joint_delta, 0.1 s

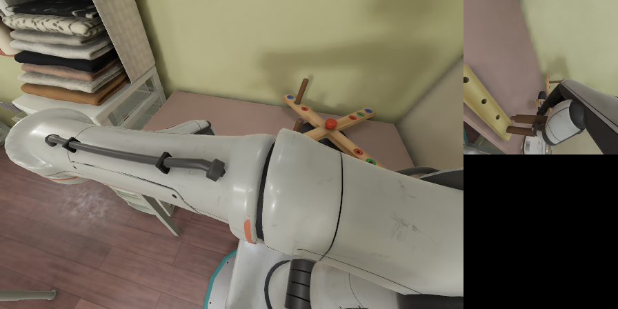R joints -84 -2 106 -97 137 18, 250 282 176, 3 -64 -77, 100 -2 6, 6, tips 21 48 177, 22 87 178, 9 64 89, -14 60 80, -31 59 72. Torso joints 421. Camera 13 177 558, 61 16 -78, 25 -97 0

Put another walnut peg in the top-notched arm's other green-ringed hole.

R512494439402609371494t502514496i502487496m500500500r500500501l501500500
